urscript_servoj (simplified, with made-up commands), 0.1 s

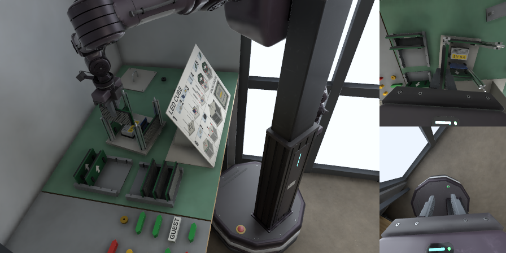R joints -2 15 -128 26 11 -15 -146, -40 -258 592, 0 0 -100, -100 0 0, 40. L joints 47 98 -80 107 -58 -4 129, 295 497 1020, 0 0 -100, 50 -86 0, 11. Torso joints 940. Base. Camera -521 695 1724, 59 -37 -72, -59 -80 -8
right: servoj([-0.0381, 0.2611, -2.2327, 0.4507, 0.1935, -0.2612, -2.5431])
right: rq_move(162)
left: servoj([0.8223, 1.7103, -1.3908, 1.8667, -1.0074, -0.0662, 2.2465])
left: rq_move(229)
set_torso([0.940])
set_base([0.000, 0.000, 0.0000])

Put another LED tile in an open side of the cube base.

left: servoj([0.8169, 1.7020, -1.3957, 1.8588, -0.9975, -0.0692, 2.2474])
left: rq_move(255)
set_base([0.000, 0.000, -0.0001])
